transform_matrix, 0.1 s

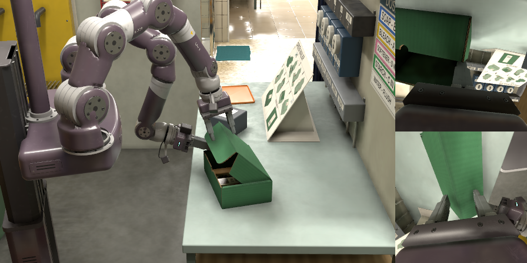R 460 36 177, 23 0 -97, -97 1 -23, 57. L 440 114 93, 92 -19 -33, 21 98 0, 0. Base. Camera 103 -1389 909, 17 88 -44, 98 -21 -3
right matrix: -0.005 -0.973 0.232 0.460 -1.000 0.005 0.002 0.036 -0.003 -0.232 -0.973 0.177; gripper: 0.057
left matrix: -0.322 0.205 0.924 0.440 0.066 0.979 -0.194 0.114 -0.944 -0.002 -0.329 0.093; gripper: 0.000
base: 0.000 0.000 0.000

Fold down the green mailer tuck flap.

right matrix: -0.005 -0.965 0.262 0.472 -1.000 0.005 0.000 0.036 -0.002 -0.262 -0.965 0.166; gripper: 0.054
left matrix: -0.343 0.204 0.917 0.440 0.070 0.979 -0.192 0.114 -0.937 -0.002 -0.350 0.087
